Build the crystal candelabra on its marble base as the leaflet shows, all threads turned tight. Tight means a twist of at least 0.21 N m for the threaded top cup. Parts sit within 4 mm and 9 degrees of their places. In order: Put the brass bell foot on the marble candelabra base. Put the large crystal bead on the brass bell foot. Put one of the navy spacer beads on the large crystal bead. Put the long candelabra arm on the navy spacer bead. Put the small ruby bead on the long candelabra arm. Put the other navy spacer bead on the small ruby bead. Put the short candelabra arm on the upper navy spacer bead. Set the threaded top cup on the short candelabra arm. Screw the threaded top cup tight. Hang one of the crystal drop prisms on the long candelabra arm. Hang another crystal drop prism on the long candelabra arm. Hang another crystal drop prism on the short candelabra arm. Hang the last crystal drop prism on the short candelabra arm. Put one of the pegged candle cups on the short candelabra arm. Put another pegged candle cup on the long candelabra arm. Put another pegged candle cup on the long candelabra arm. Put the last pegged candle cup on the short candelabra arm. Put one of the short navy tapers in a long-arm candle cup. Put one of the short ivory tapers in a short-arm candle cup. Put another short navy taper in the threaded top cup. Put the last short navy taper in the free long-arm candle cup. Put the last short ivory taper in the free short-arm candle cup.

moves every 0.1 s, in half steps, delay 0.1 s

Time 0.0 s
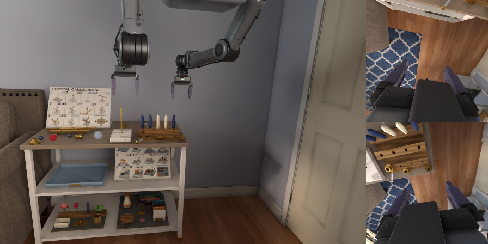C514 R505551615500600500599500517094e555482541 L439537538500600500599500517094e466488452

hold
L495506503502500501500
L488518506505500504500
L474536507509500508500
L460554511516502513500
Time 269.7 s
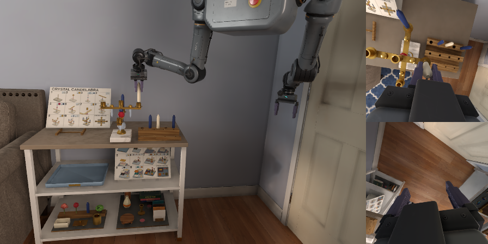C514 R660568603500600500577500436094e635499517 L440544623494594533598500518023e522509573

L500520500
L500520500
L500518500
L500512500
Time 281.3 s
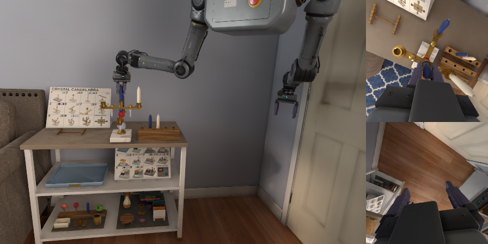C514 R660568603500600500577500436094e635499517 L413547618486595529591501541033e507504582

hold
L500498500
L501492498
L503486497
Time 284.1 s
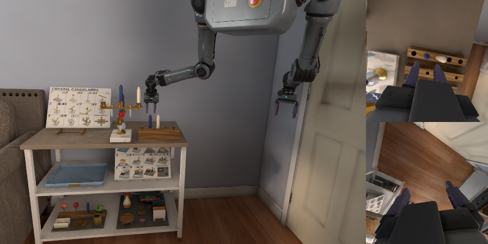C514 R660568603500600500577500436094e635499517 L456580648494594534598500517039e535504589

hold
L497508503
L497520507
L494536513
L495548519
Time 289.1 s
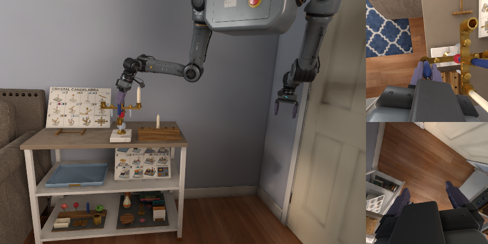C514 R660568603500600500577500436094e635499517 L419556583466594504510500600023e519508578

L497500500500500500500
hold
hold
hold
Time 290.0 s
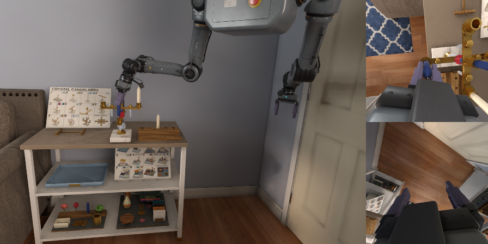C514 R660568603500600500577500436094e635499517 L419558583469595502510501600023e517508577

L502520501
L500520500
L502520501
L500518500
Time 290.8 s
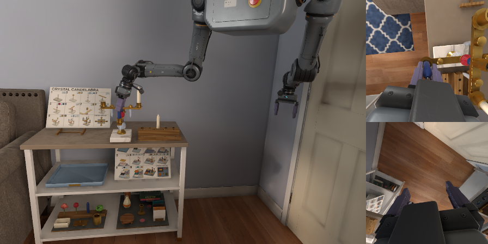C514 R660568603500600500577500436094e635499517 L419566583470595501510502599023e519507581

hold
L501504498500500500516
hold
hold
L500502500
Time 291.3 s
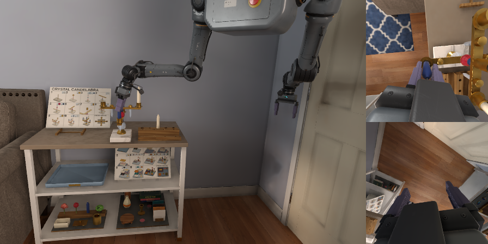C514 R660568603500600500577500436094e635499517 L419567583470595501510502599039e519507581

hold
L502492501
L506486499e498500499
L510472498
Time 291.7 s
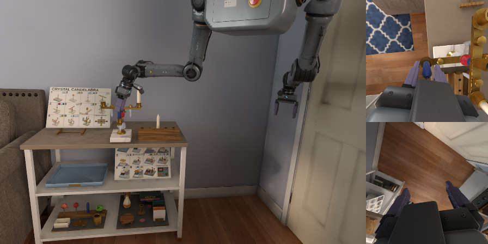C514 R660568603500600500577500436094e635499517 L420565583470595501510502599039e519507581

L513456500
L517442504502502501500e490514443
L523434513503506505500e488518413
L531434528506512512500e512518412
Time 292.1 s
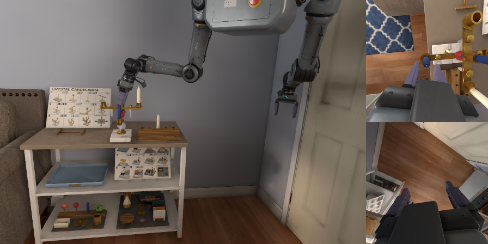C514 R660568603500600500577500436094e635499517 L423553584468595502512501599039e518510569

L539440544509520518500e548512444
L545444568511528522500e592502510
L550446584513534526500e623488564
L554448593511538524500e624474575
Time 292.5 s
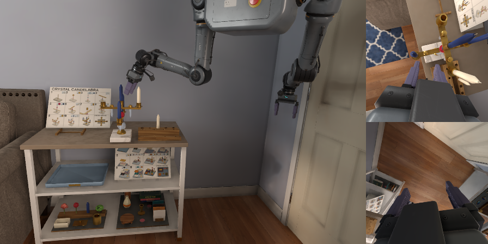C514 R660568603500600500577500436094e635499517 L431542595457589514528498596039e528511564

L556456592509540520500e606466566
L556468592506540515500e585468548
L559486592504538508500
L557512585502536504500
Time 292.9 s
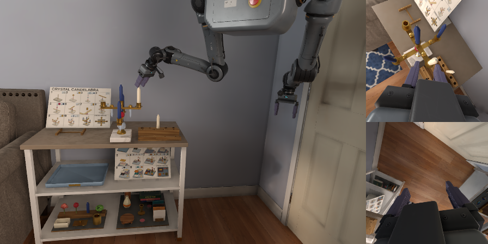C514 R660568603500600500577500436094e635499517 L446533618454581535558498581039e553504578

L553538577497534500500
L550564569495530496500
L543582558494526495500
L540590553492524494500e505490517
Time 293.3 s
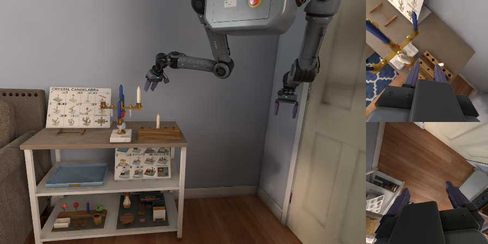C514 R660568603500600500577500436094e635499517 L455544632463583542574499567039e560501581

L539594550488522493500e490500510
L538594549486522491500
L537594546485522490500
L532586539484520492500e455520492
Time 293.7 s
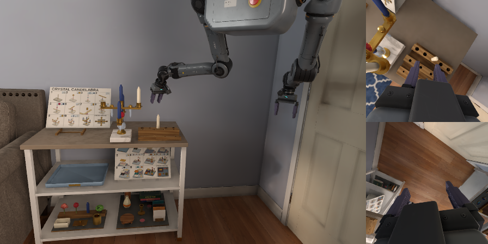C514 R660568603500600500577500436094e635499517 L465568645477589538586500551039e555501583

L530572532484516492500
L521548522488512493500
L511526514494508495500
L505514507497504497500
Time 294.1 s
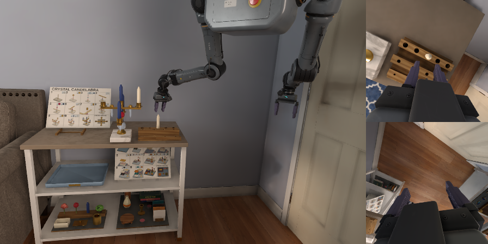C514 R660568603500600500577500436094e635499517 L470579650485594532590500543039e548504583

L503508503
L502502501
hold
hold
L497510503
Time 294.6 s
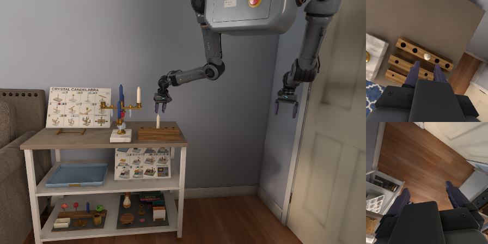C514 R660568603500600500577500436094e635499517 L470580650486594531591500542039e547504583

L497520507
L494534513
L493548518
L492554516
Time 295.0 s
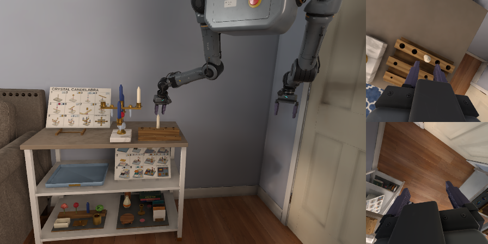C514 R660568603500600500577500436094e635499517 L469586653486594531591500542039e544504586

L492554516
L493546515
L496534512
L497522507
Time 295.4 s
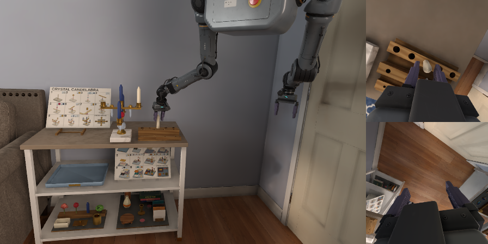C514 R660568603500600500577500436094e635499517 L467597656486594531591500542039e537503590

L497512503
L499504502498500499500
hold
L500500500
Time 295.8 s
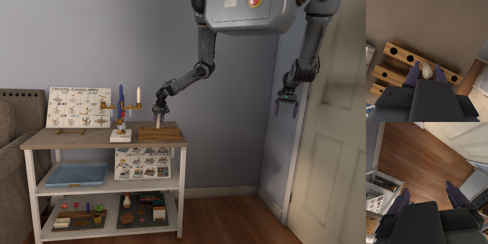C514 R660568603500600500577500436094e635499517 L467599657486594531591500542039e535503590

hold
hold
hold
L500500500500500500474
hold
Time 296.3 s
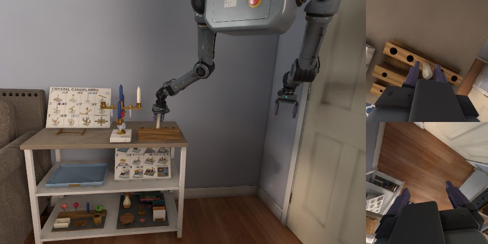C514 R660568603500600500577500436094e635499517 L467600657486594531591500542039e535503590

hold
hold
hold
hold
L500496500
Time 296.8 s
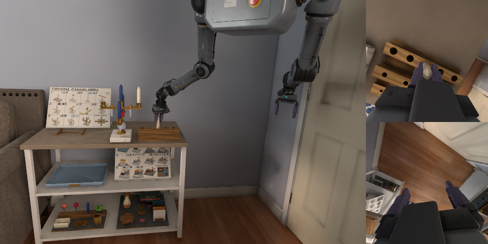C514 R660568603500600500577500436094e635499517 L467600657486594531591500542023e535503590

L500490500
L499482502e513498503
L496470502e516496503
L486456501
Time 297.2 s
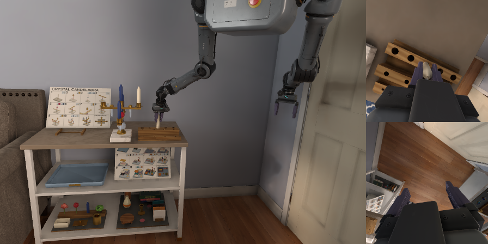C514 R660568603500600500577500436094e635499517 L467595657486594531591500542023e537503591

L470444499500498500500
L448432497499496502500
L433426497500496500500
L423420497500494500500
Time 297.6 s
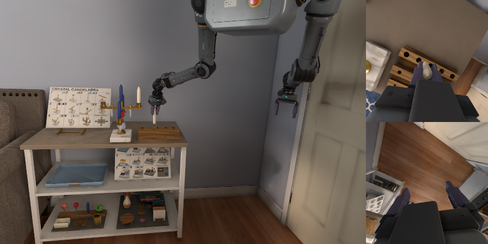C514 R660568603500600500577500436094e635499517 L457581656485594530590500544023e534503591

L415418493500494500500
L412416491500494500500
L413416486500492500500
L413420481500492500500e434490505
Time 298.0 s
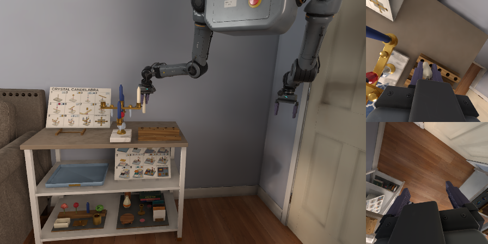C514 R660568603500600500577500436094e635499517 L440565655484594530588500548023e525503591

L412428472500492500500e431488506
L409438462500492500500e430488500
L407450450500492500500e431486496
L407462440499490502500e437484492
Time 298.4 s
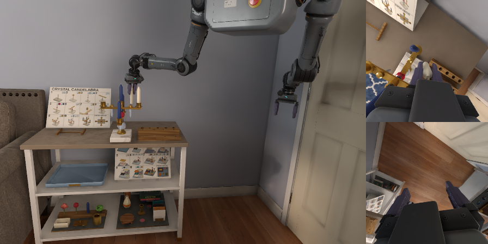C514 R660568603500600500577500436094e635499517 L418549646482594529584500554023e506500591

L410470430499490502500
L414474419500490500500
L420476412500490500500
L430478415499492502500
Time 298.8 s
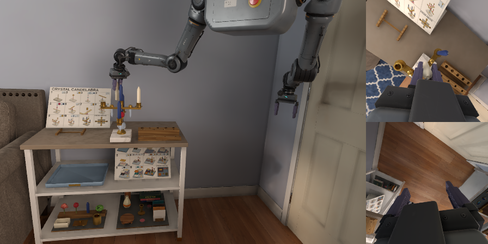C514 R660568603500600500577500436094e635499517 L399542629480594527579500561023e494497588

L442482422499492502500
L456488441500494500500
L472494462500496500500
L486496479
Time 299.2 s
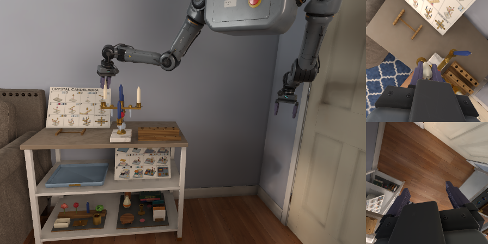C514 R660568603500600500577500436094e635499517 L389540616478594526577500564023e488495585

L493498489
hold
L498498499
hold
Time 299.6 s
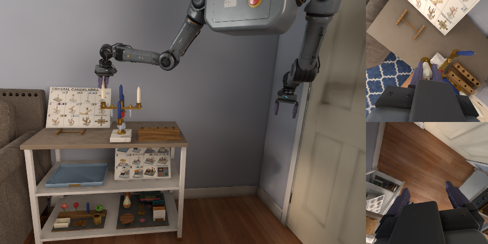C514 R660568603500600500577500436094e635499517 L388539614478594526577500564023e487495584

hold
hold
L500504500
L500510500
L499516502501500498500
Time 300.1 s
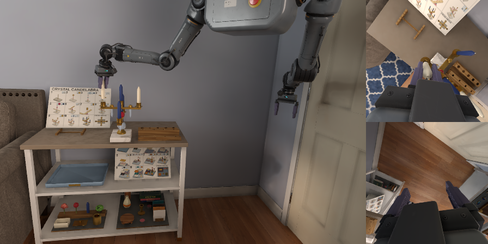C514 R660568603500600500577500436094e635499517 L388540614478594526577501564023e487495584

L499520502
L498520499
L500520500
L500522500
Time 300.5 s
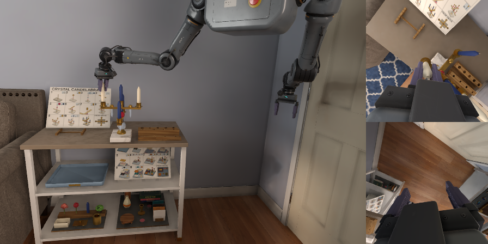C514 R660568603500600500577500436094e635499517 L387545614479594526577500564023e487494585

L500520500
L500520500
L500518500
L500512500
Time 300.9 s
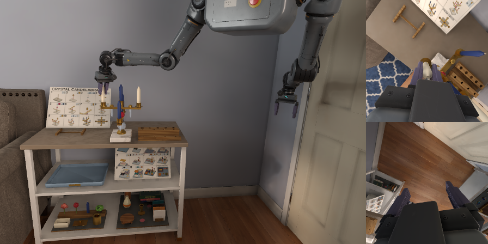C514 R660568603500600500577500436094e635499517 L387549614479594526577500564023e487494586

L500508500
hold
hold
L500502500501500498513
hold
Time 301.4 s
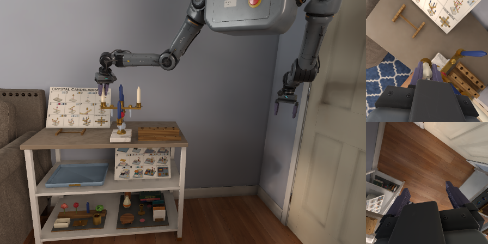C514 R660568603500600500577500436094e635499517 L387550614479594526577500564023e487494586

hold
hold
hold
hold
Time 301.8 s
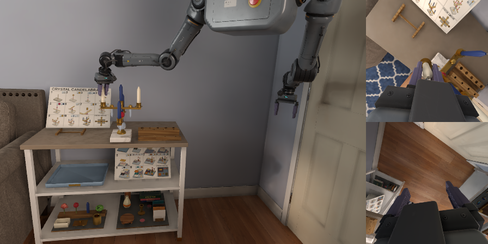C514 R660568603500600500577500436094e635499517 L387550614479594527577499564036e487494586

L500496500
L503490497
L505480494
L508466491
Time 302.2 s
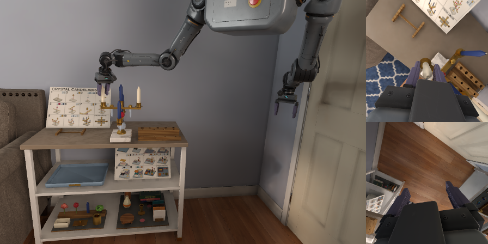C514 R660568603500600500577500436094e635499517 L388549614479594527577499564036e488495586

L509450486
L511436483
L513422484
L510412488
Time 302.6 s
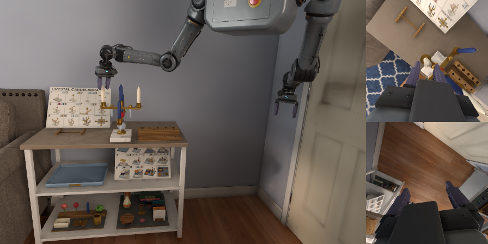C514 R660568603500600500577500436094e635499517 L390536610479594527577499564036e488497581

L506410492
L503416497
L501432498
L498454499e474490484
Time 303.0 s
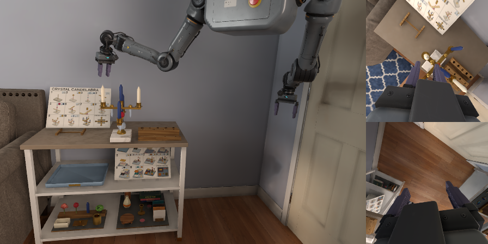C514 R660568603500600500577500436094e635499517 L391517609479594527577499564036e484496576

L499474502e482492490
hold
L500498500
hold
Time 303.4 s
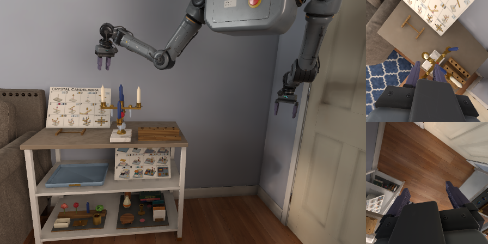C514 R660568603500600500577500436094e635499517 L391513609479594527577499564036e481495575

hold
hold
hold
hold
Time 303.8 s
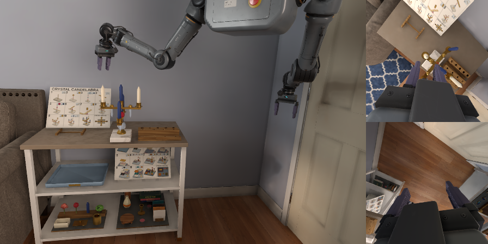C514 R660568603500600500577500436094e635499517 L391513609479594527577499564036e481495575

hold
hold
hold
hold
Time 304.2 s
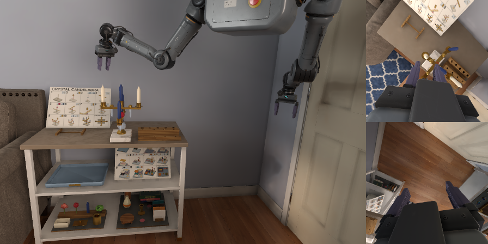C514 R660568603500600500577500436094e635499517 L391513609479594527577499564036e481495575

done
